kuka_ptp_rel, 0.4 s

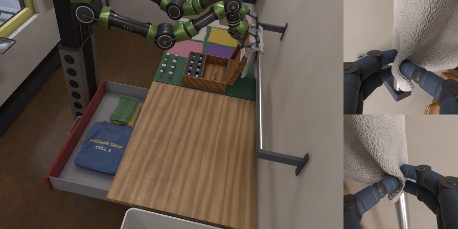R joints -11 68 63 -4 -112 10, 874 -94 1384, 85 -1 -52, 52 0 85, 1, tips 0 -10 142, 12 7 144, -12 8 145. L joints -12 69 61 -4 -113 10, 872 86 1384, 84 0 -55, -55 0 -84, 0, tips 0 7 141, 12 -11 145, -12 -10 145. Torso joints 735. Base. Camera 676 -1403 2128, -9 70 -71, 97 21 9

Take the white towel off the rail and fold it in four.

R: PTP_REL {A1 -0.02, A2 -0.17, A3 0.20, A4 -0.01, A5 0.15, A6 0.01}
R: GRIP(0.0)
R: SET_middle({middle_x 0.0, middle_y -1.1, middle_z -0.7})
L: PTP_REL {A1 0.00, A2 -0.23, A3 0.40, A4 -0.04, A5 0.11, A6 -0.01}
L: GRIP(0.0)
